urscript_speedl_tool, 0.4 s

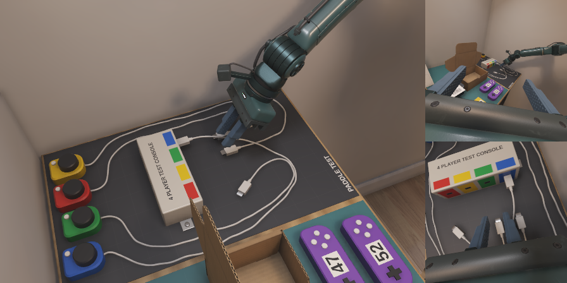R 4 650 572, -53 83 -16, -31 -1 95, 27. L 461 358 76, -79 12 61, 61 -1 79, 110. Base. Camera 711, -3 76 65, 100 4 0

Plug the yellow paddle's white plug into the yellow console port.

speedl(in_tool([-0.005, 0.003, 0.003, 0.01, 0.00, -0.01]), a=5) # right
rq_move(193) # right
speedl(in_tool([0.000, 0.000, 0.000, 0.00, 0.00, 0.00]), a=5) # left
rq_move(0) # left
set_base([0.000, 0.000, 0.000])
